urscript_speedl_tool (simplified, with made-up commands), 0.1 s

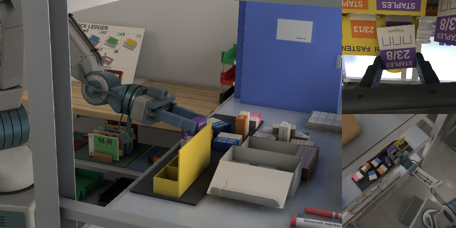R 55 394 1095, 90 19 -40, 39 12 91, 51. Base. Camera 498, 1 33 95, 100 -2 0

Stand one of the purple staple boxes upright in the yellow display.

speedl(in_tool([0.009, 0.005, 0.020, 0.00, 0.00, 0.00]), a=5)
rq_move(150)
set_base([0.000, 0.000, 0.00])
